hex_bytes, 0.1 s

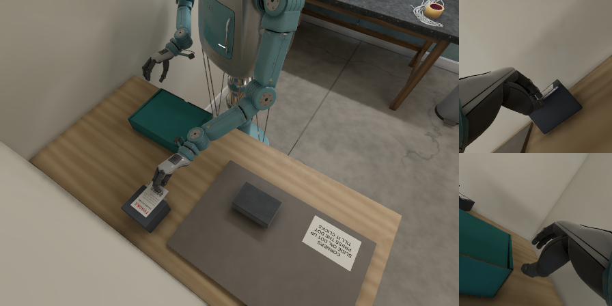R -342 797 884, -36 77 -52, -64 -61 -47, 50, tips 15 14 124, 21 79 126, 4 79 125. L -258 840 376, -42 70 -58, 41 71 57, 2, tips 15 -39 123, 21 -56 125, 4 -58 125. Base. Camera 922, -1 85 52, 100 1 0

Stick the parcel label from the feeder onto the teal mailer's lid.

8008008008008008007C1800800800800800800800800800800800800800800800FFF800800800800800800800800800800800800
